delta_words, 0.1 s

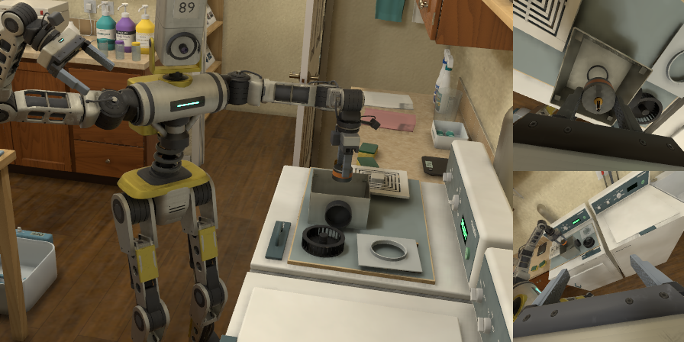R -347 416 1390, 82 56 -10, -28 23 -93, 110. L 292 734 1653, 0 100 0, 10 0 -100, 56. Base. Camera 896, 2 42 91, 100 -5 0

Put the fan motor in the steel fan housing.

R left 1 L down 1 away 1 tipaway 0 close 8 B500500500
